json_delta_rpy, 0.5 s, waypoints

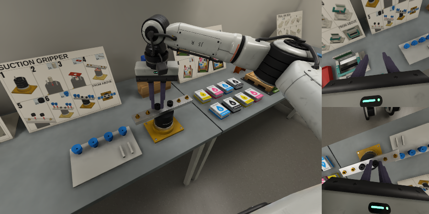R 523 -148 158, 0 0 -100, 31 95 0, 22. L 456 407 211, 54 -5 -84, -10 -100 0, 55. Base. Camera 148 -28 521, 68 -24 -69, -34 -94 0

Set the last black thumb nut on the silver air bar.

{"right": {"position": {"x": -0.1, "y": -0.3, "z": -6.6}, "rotation": {"roll": 0.0, "pitch": -0.1, "yaw": -0.1}, "grip": 0.00}, "left": {"position": {"x": -0.1, "y": 0.0, "z": 0.1}}, "base": {"forward": 0.1, "left": 0.1, "turn_left": 0.0}}
